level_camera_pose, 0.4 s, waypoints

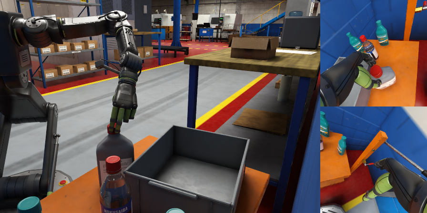R -566 79 582, 0 100 0, 18 0 -98, 96, tips 15 -12 123, 21 106 124, 4 106 125, -13 107 122, -28 104 102. L -149 311 701, -25 97 -4, -16 0 99, 53, tips 15 -12 125, 24 -81 125, 6 -81 125, -10 -40 66, -21 -39 60. Camera 1094, 0 33 94, 100 0 0
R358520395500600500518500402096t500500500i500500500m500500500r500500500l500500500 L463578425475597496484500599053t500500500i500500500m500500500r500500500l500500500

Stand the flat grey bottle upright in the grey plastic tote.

L462580425475597496483500599022t500483500i500504500m500505500l500500501
